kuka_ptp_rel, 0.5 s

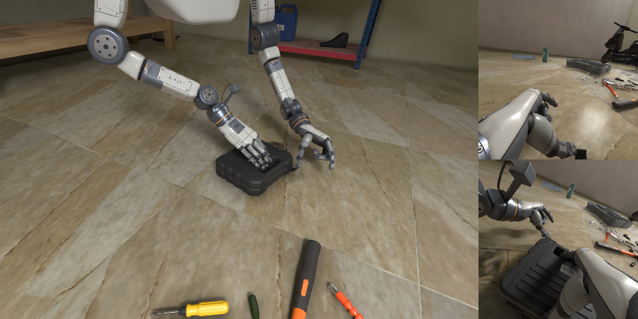R joints -2 23 -63 84 -33 -30 85, 271 11 50, 1 29 -96, 97 22 7, 96, tips 18 -18 120, 21 115 120, 4 114 122, -13 113 119, -27 106 101. L joints 1 6 -7 40 -14 28 68, 427 137 47, 48 -58 -65, -86 -45 -23, 54, tips 18 0 125, 15 -94 125, 6 -44 75, -10 -40 66, -21 -39 60. Torso joints 17. Camera 763 -429 490, -64 51 -57, 61 79 2

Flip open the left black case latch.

R: PTP_REL {A1 -4.89, A2 -3.70, A3 5.44, A4 0.73, A5 -6.23, A6 -4.97, A7 4.59}
R: SET_thumb({thumb_x 3.6, thumb_y 0.2, thumb_z 0.2})
R: SET_index({index_x 0.9, index_y 0.9, index_z -0.1})
R: SET_middle({middle_x -0.1, middle_y 1.0, middle_z -0.2})
R: SET_ring({ring_x -1.1, ring_y -0.2, ring_z -0.1})
L: PTP_REL {A1 -6.07, A2 12.31, A3 -11.28, A4 23.83, A5 -2.01, A6 -16.68, A7 8.74}
L: GRIP(52.9)
L: SET_thumb({thumb_x -12.1, thumb_y 15.9, thumb_z -0.5})
